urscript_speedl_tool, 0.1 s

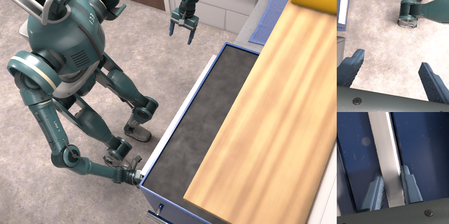R -177 1353 442, 98 -1 -17, 0 -100 1, 24. L -73 1091 1023, -27 95 -15, -85 -17 50, 84. Base. Camera 1417, -10 86 50, 99 12 0

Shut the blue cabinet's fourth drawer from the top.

speedl(in_tool([-0.001, 0.006, -0.003, 0.07, 0.00, -0.07]), a=5) # right
rq_move(223) # right
speedl(in_tool([0.000, 0.000, 0.000, 0.00, 0.00, 0.00]), a=5) # left
rq_move(61) # left
set_base([0.000, 0.000, 0.00])
